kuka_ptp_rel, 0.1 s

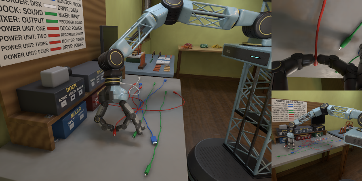R joints 12 79 52 69 -38 47 -142, 849 315 38, -4 40 -92, -99 10 9, 4, tips 0 -17 157, 30 107 171, 0 11 161, -30 94 176. Torso joints 583. Camera 847 884 421, -12 -93 -35, -99 12 2

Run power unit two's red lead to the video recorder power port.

PTP_REL {A1 0.12, A2 -0.19, A3 0.00, A4 0.33, A5 0.00, A6 -0.12, A7 0.10}
GRIP(0.0)
SET_thumb({thumb_x 0.0, thumb_y -3.0, thumb_z 2.1})
SET_index({index_x 0.0, index_y -1.5, index_z 0.9})
SET_middle({middle_x 0.0, middle_y 5.0, middle_z 4.0})
